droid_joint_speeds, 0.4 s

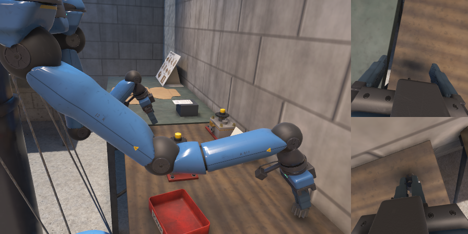R joints 9 43 64 0 -82 0, 755 -321 61, 42 -6 -91, -15 -99 0, 13. L joints 23 -5 139 1 -107 -22, 413 350 80, 43 16 -89, 4 -99 -16, 94. Torso joints 585. Base. Camera 257 -781 517, 22 91 -36, 97 -22 4

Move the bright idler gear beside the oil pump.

[-0.25, -0.55, 1.00, -0.05, -0.45, 0.09, 1.00, 0.00, 0.00, 0.00, 0.00, 0.00, 0.00, 0.00, 0.000, 0.000, 0.000, 0.000]
